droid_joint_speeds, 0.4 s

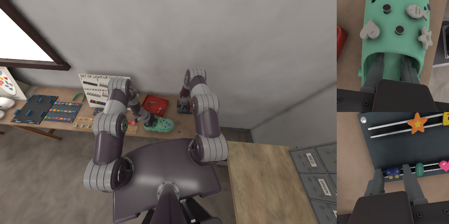R joints 8 70 11 84 0 14 10, 472 -245 28, 0 0 -100, -31 -95 0, 34. L joints -15 69 7 102 -96 -25 4, 376 6 51, -13 -40 -91, -95 30 0, 30. Torso joints 819. Base. Head -13 61. Camera 7 -16 897, 47 -11 -87, -23 -97 0

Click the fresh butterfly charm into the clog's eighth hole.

[0.00, 0.00, -0.01, 0.00, -0.01, 0.02, 0.01, 1.00, 0.00, 0.00, 0.00, 0.00, 0.00, 0.00, 0.00, 0.68, 0.000, 0.000, 0.000, 0.000, 0.00, 0.00]
